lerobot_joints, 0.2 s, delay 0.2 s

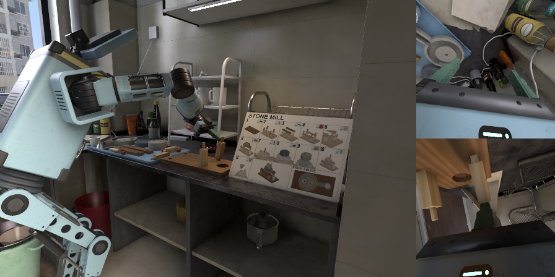R joints 131 29 -128 83 -117 103 -43, 599 -393 134, 10 -86 -50, 99 11 1, 0. L joints 131 89 -79 110 82 -92 -20, 460 530 280, 39 14 -91, 57 74 36, 110. Torso joints 372. Base. Camera -278 -1169 363, 71 68 -19, 70 -72 1
{"right_j1.pos": 130.9, "right_j2.pos": 28.6, "right_j3.pos": -128.0, "right_j4.pos": 82.7, "right_j5.pos": -117.0, "right_j6.pos": 102.8, "right_j7.pos": -42.6, "right_grip.pos": 0, "left_j1.pos": 130.6, "left_j2.pos": 88.7, "left_j3.pos": -78.7, "left_j4.pos": 110.1, "left_j5.pos": 81.9, "left_j6.pos": -92.0, "left_j7.pos": -20.2, "left_grip.pos": 100, "t1.pos": 372.3, "forward.pos": 0.0, "left.pos": 0.0, "turn_left.pos": 0.0}

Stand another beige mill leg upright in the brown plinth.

{"right_j1.pos": 129.7, "right_j2.pos": 28.6, "right_j3.pos": -127.9, "right_j4.pos": 81.9, "right_j5.pos": -116.6, "right_j6.pos": 101.2, "right_j7.pos": -42.8, "right_grip.pos": 0, "left_j1.pos": 130.6, "left_j2.pos": 88.3, "left_j3.pos": -78.7, "left_j4.pos": 109.8, "left_j5.pos": 81.8, "left_j6.pos": -92.1, "left_j7.pos": -20.1, "left_grip.pos": 100, "t1.pos": 371.6, "forward.pos": 0.0, "left.pos": 0.0, "turn_left.pos": 0.0}
